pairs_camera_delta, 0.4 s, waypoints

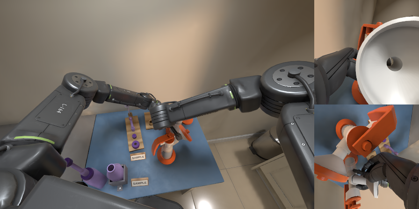R 59 78 573, 60 -10 80, -68 46 57, 0, tips 13 38 102, 20 48 105, 4 47 104, -8 35 50, -18 34 45. L 103 81 663, 52 85 8, -76 50 -42, 37, tips 21 -17 104, 22 -68 105, 4 -66 105, -8 -36 47, -18 -35 43. Base. Camera 658, 0 -65 -76

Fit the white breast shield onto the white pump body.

R: position x=+0 y=+0 z=+1 rotation rx=-0.1 ry=+0.0 rz=+0.0 thumb thumb_x=+4 thumb_y=+23 thumb_z=-14 index index_x=-2 index_y=-12 index_z=-6 middle middle_x=+0 middle_y=-11 middle_z=-6 ring ring_x=+0 ring_y=+0 ring_z=-1 little little_x=+1 little_y=+1 little_z=-1 | L: position x=-4 y=-3 z=+9 rotation rx=-0.4 ry=-0.5 rz=+0.4 grip=-15 thumb thumb_x=-2 thumb_y=-42 thumb_z=-21 index index_x=-4 index_y=+29 index_z=-8 middle middle_x=+1 middle_y=+25 middle_z=-10 ring ring_x=+0 ring_y=+1 ring_z=+0 little little_x=+0 little_y=+0 little_z=+0 | base forward=+0 left=+0 turn_left=+0.0
